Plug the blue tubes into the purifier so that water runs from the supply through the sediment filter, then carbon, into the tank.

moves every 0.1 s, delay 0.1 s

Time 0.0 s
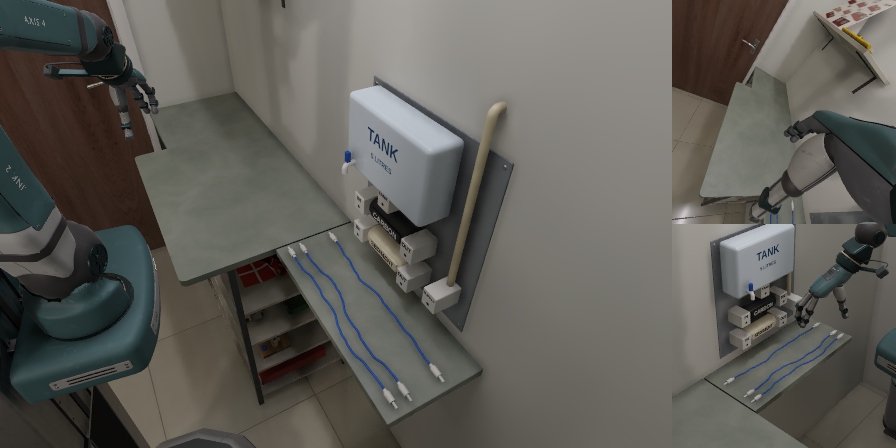C541 R395609457499600500502500600096t515488623i521606624m504606625e398531343

hold
Rm500498500
Ri498500500m500481499
Ri496500500m500456485
Ri495500500m501446462
Rm502460457
Ri498500500m502483470
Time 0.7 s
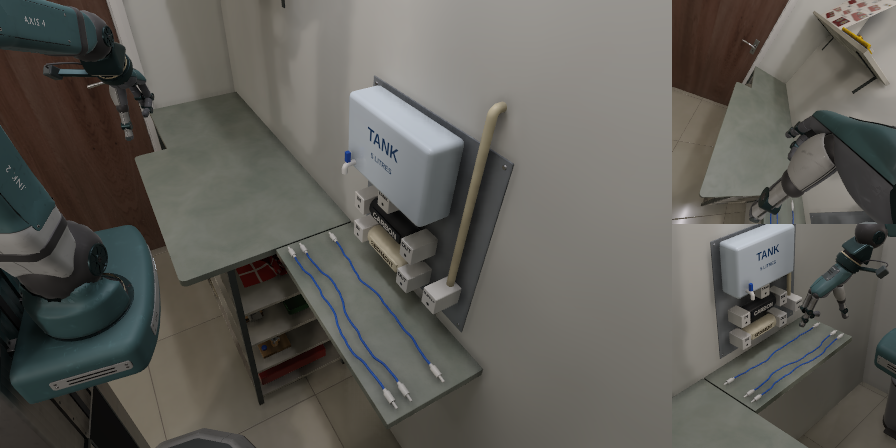C541 R395609457499600500502500600074t515488623i516604624m505548591e398531343

hold
Rm500499494
Rt500501500i500499500m500500495
R508505500500501499500t500512501i500489501
R519513501500503498500t500513501i500487501
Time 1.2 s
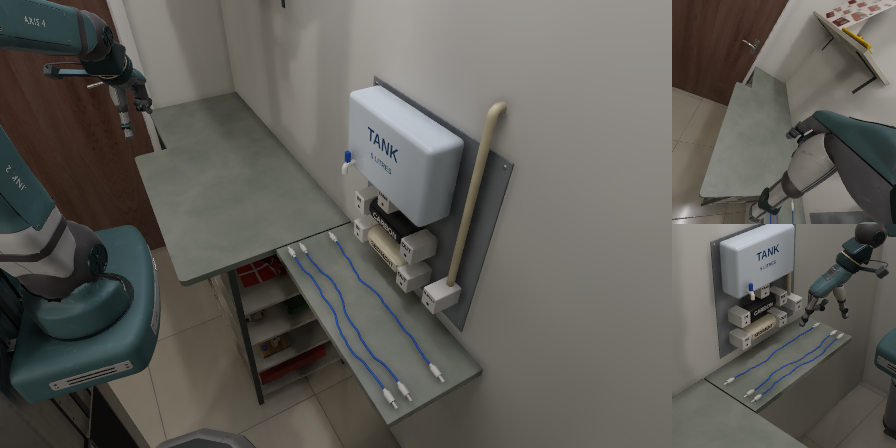C541 R397610457500600500503500600061t515495624i516598625m506544574e398531343

R532523501501506497500t500513499i500485495
R542530500501507496500t500511493i500486487
R548533498501507495500t500513485i500487484
R551535495501508495500t501511485i501490489
R552535493501508494500t501511489i501491495
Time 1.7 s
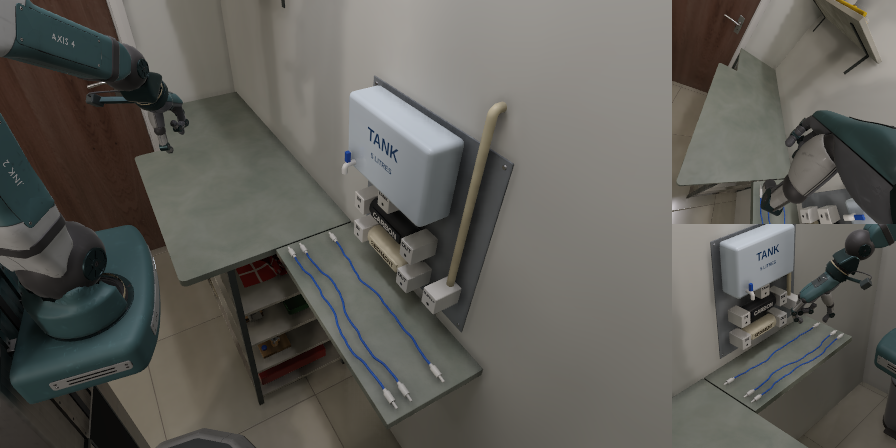C541 R417625457506600501514498599031t516514611i516577609m506544574e396530352

R553535492501507493500t500505497i499502500
R553534491500506493500t500511496i501492497m500500498
R553534490499506493500t501504499i501495499m500500501
R553534488499506493500m500500501
R552535487499506493500i500500501m500500501
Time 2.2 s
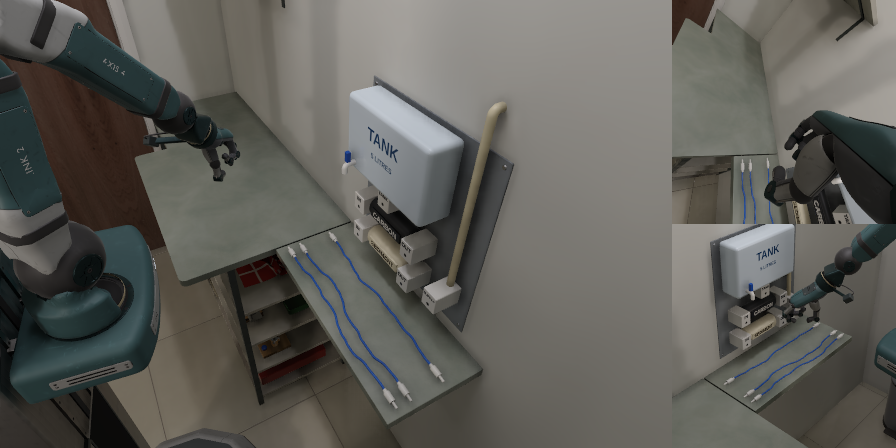C541 R443643452517598499525497597018t517524606i517569607m506543574e402530368

R552534485499506493500t500501500i500498500
R551534482499505492500t500510497i502489496m500500498
R550534479499505492500t500501500i500499500m500500499
R548535477498506493500i499504501m500500501
R547535474498506494500m500500501
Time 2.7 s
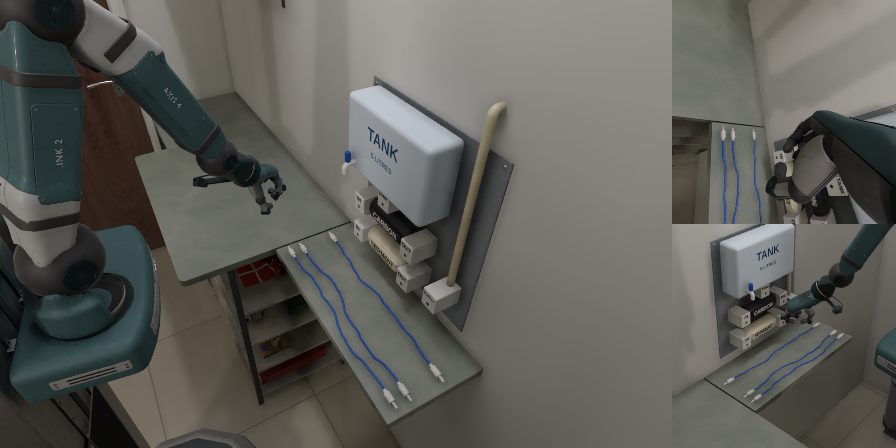C541 R469661444528596494535495594013t517527606i518566607m506543574e418535384

R545534471497506494500
R544534469497506494500
R542534466498507494500
R540534464498507494500
R538533463497507494500
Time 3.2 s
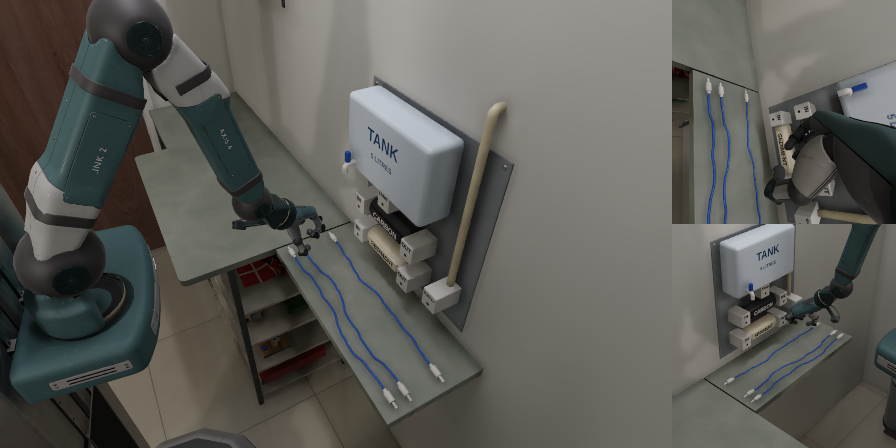C541 R490679428536592486545496589017t517525606i517569608m506543574e439546391

R534530464497507495500
R529525468498506496500
R519517477498504497500
hold
R502501496
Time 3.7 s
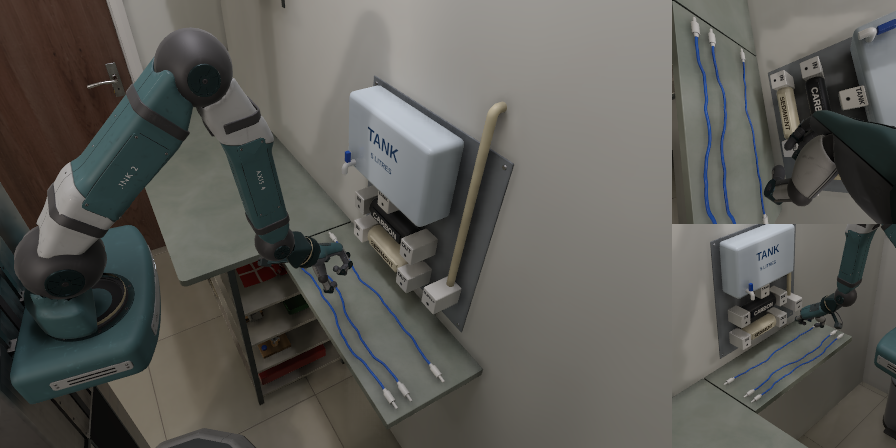C541 R503690415540589480552496585017t517525606i517569608m506543574e453556390

hold
hold
hold
R509509488499502499500
R517518476498505497500
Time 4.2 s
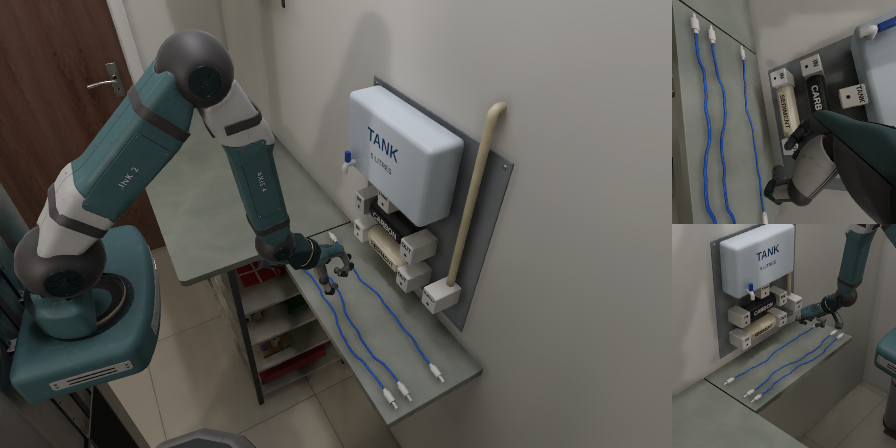C541 R504691413541589478553496585017t517525606i517569608m506543574e454557390

R524525467498506496500
R527528461497507496500
R527529458497508496500
R525529456497508496500
R524528456496507496500
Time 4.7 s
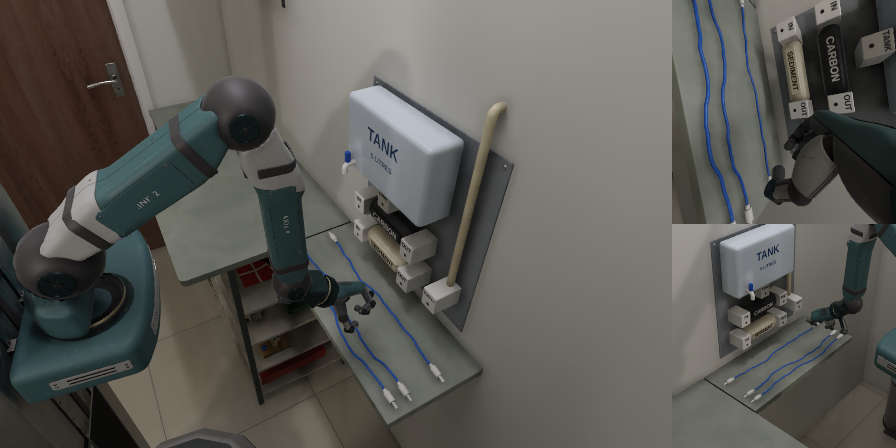C541 R517705393543585469563496577017t517525606i517569608m506543574e469572382

R524528455496507496500
R522527456496507496500
R519526459496506496500
R514521467496504497500
R509516476496502497500
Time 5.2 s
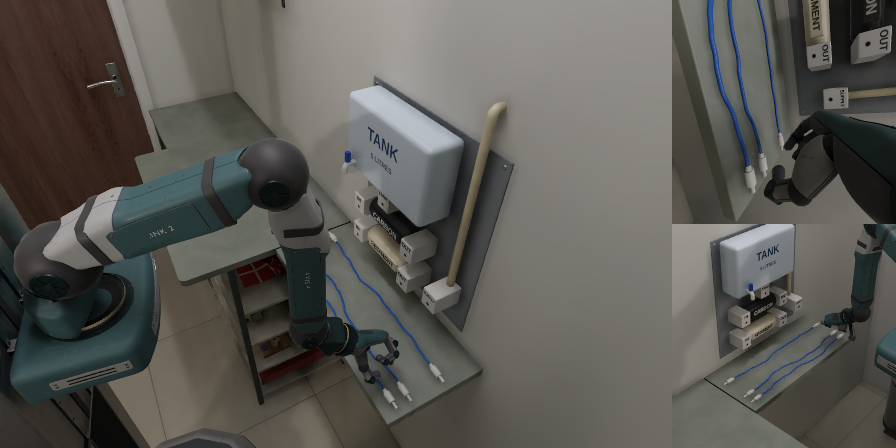C541 R528719372544580459571497570017t517525606i517569608m506543574e479588370

R505508487
R502503495499500499500
R500500499
hold
R500501499
R501510496500501500500
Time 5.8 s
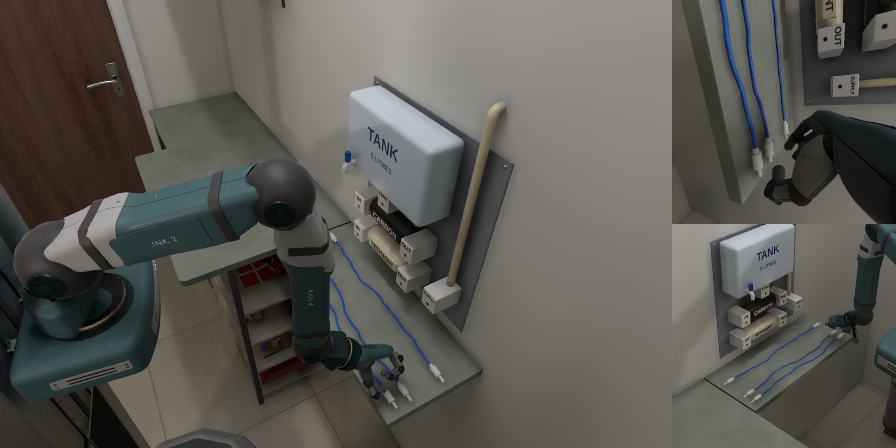C541 R529721368546578457571497570017t517525606i517569608m506543574e480591368

R501520492
R501525493500501500500
R501523497
R500513499
hold
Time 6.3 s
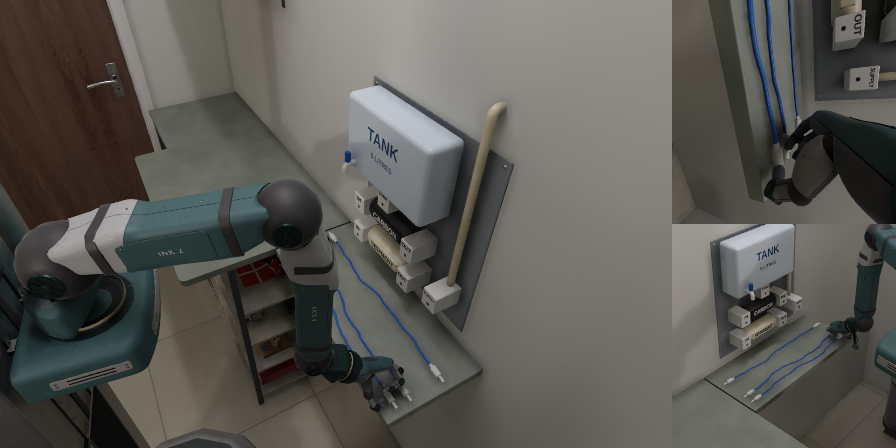C541 R529730366545578456573496569017t517525606i517569607m506543574e482600367

Rt500505500i500496501
hold
Ri500495500
R500500499i501495500
R500500499500500500500t500501500i501495500
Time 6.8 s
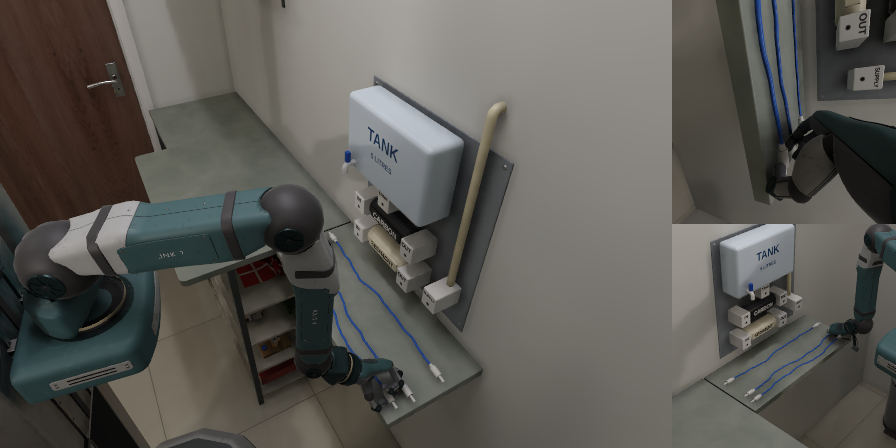C541 R529731366545578456573497569010t517529606i517565608m506543574e482601367

Rt500497500i501495500
R500500500t500496500i501495500
Ri500495500
Ri500495500
Ri500495500
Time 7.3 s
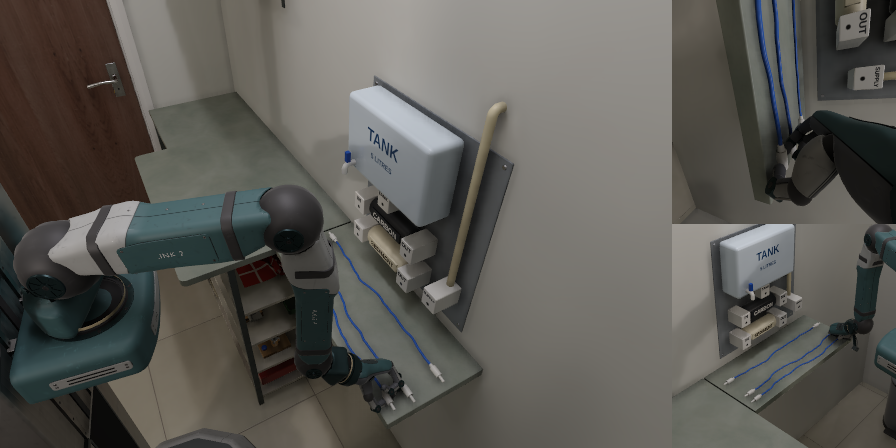C541 R529732366545578456573497569009t517527606i519557608m506543574e482601367

Ri500499499
Rt500503499i500498498
Rt500505498i501497497m500500497
Rt500504499
Rt500501500i500499500m500500497
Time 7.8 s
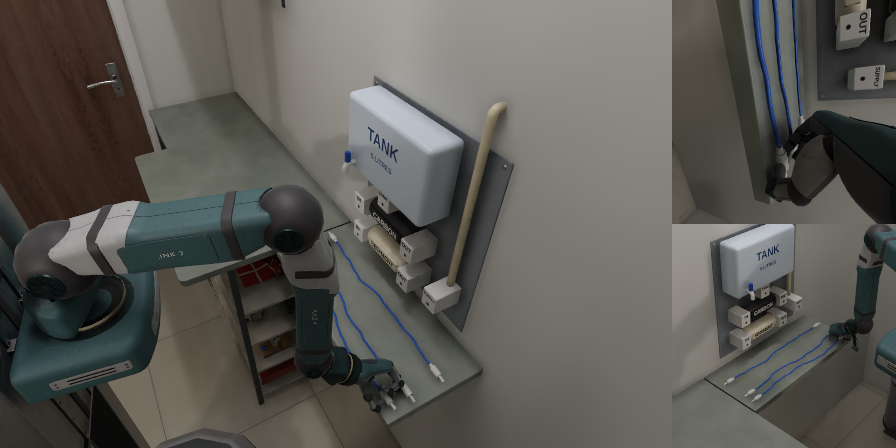C541 R529732366545578456573497569006t517528606i519555607m506543572e482601367

Rm500500497
Rt500500499m500500497
Rt500502499i500497499m500500497
hold
hold
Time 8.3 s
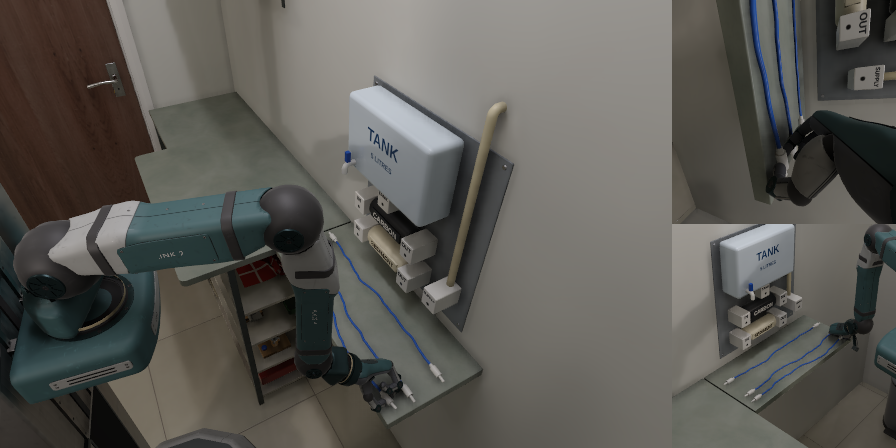C541 R529732366545578456573497569006t517529607i519555608m506544568e482601367

hold
hold
Rt500505497i501494497
Rt501509496i502490495m500501499
Rt501512494i502487493m500501498
R500499500499499500500i503487492m500500497
